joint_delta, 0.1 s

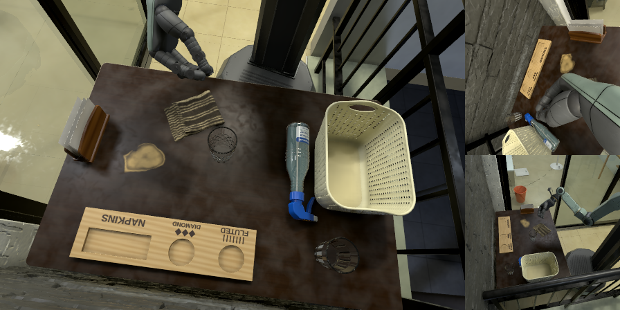R joints 32 16 103 49 -97 69, 628 -81 995, 29 93 -22, 56 -35 -75, 0, tips 19 52 148, 27 66 150, 5 61 150, -16 63 146. Torso joints 657. Base. Camera 929 70 1401, -36 -7 -93, -35 93 6

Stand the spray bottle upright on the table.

R459503515441492514559t499457504i501541503m499544503r499541503 B500500500
